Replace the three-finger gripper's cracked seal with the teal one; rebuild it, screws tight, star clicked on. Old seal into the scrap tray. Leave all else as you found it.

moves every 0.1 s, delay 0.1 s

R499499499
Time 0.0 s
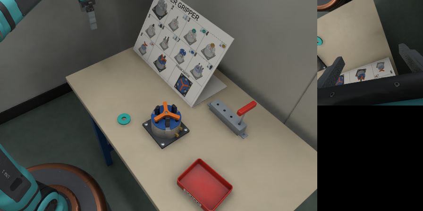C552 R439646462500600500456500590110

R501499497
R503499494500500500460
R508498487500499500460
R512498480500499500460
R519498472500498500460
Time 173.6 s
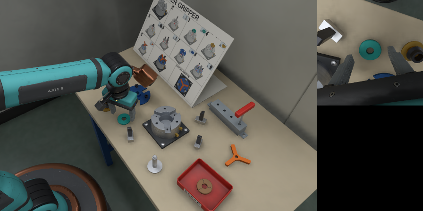C552 R469705398500600500409500542069

R500516501
R499516500
R499511499
hold
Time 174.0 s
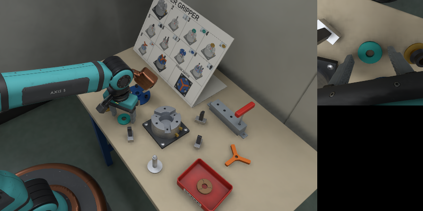C552 R469710398500600500409500542069

hold
hold
R499499500500500500460
R499499500500500500460
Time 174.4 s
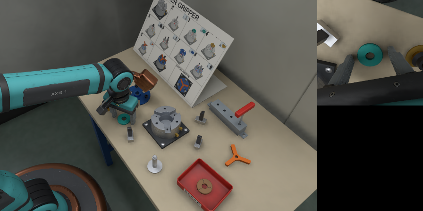C552 R469711398500600500409500542060

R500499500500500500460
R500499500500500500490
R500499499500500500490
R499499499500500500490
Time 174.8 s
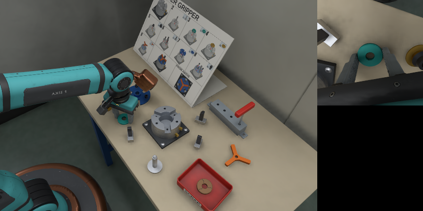C552 R469711398500600500409500542049

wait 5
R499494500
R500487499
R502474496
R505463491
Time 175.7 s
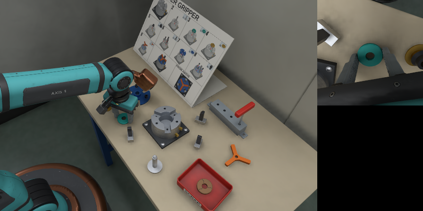C552 R469708398500600500409500542049

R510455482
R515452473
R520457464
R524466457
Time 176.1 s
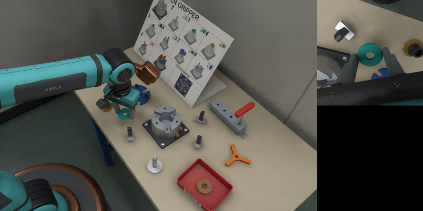C552 R473693391500600500409500542049

R527479453
R529489451
R529496451
R529499451
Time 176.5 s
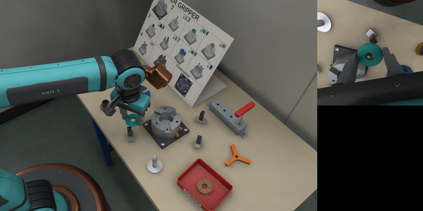C552 R483686376500600501409499542049

R528499451
R527500453
R524503458
R520507464
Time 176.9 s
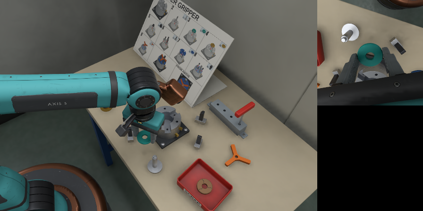C552 R492686359500600501409499542049

R515509474
R509509483
R504507491
hold
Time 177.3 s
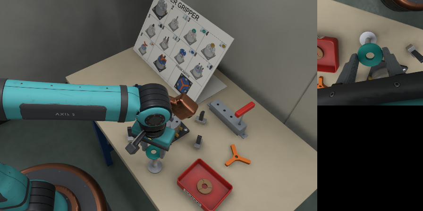C552 R498689351500600500409500542049

hold
hold
R499502500
R499505500
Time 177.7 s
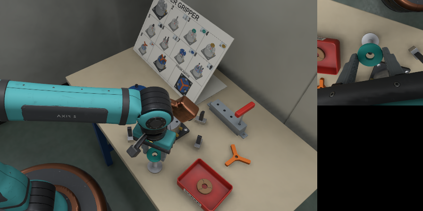C552 R498690350500600500409500542049

R499507500
R499508500
R499508500
R499510500
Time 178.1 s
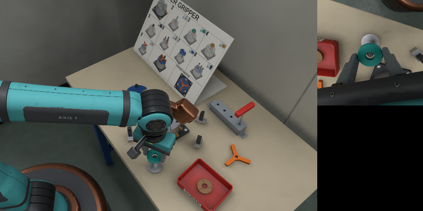C552 R498693350500600500409500542049

R499517500
R499524500
R499530500
R499530500
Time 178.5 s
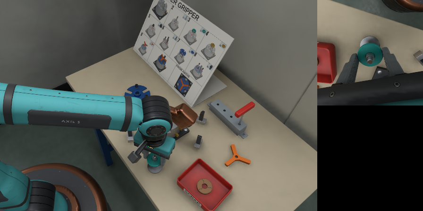C552 R498701350500600500409500542049

R499524499
R499516499
R499509500
R499505500
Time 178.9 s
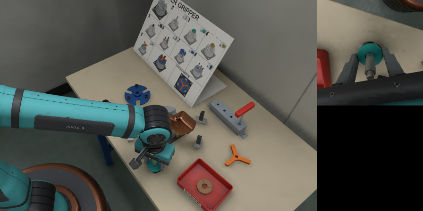C552 R498708350500600500409500542049

R499502500
hold
hold
hold
R499499500500500500520
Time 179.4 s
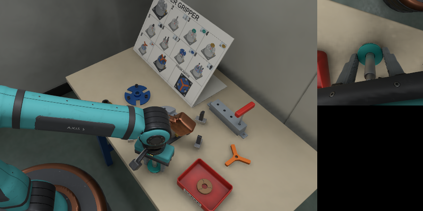C552 R498709350500600500409500542049

hold
hold
hold
R500496500
R500490500
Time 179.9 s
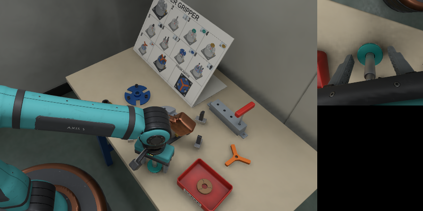C552 R498709350500600500409500542069

R499479500
R499466500
R499457500
R499452500
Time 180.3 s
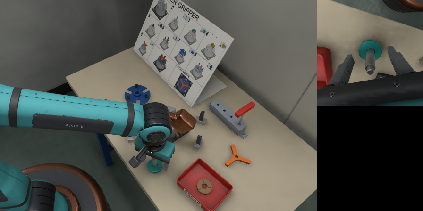C552 R498701350500600500409500542069

R498456501500500500497
R496466503
R492479510
R486490518
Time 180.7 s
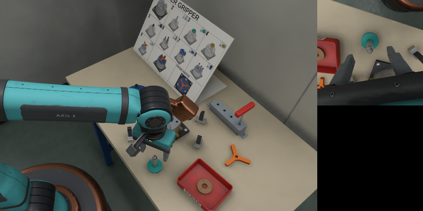C552 R497687351500600500409500542066

R479495528
R472498536
R467499543
R465500546
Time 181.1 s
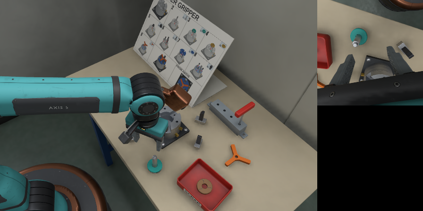C552 R490685361500600499409500542066

R464499547
R464499548
R463499548
R463499548
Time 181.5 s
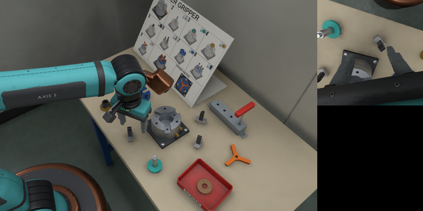C552 R478686377500600499409501542066

R463501548
R464504548
R464511548
R464520548
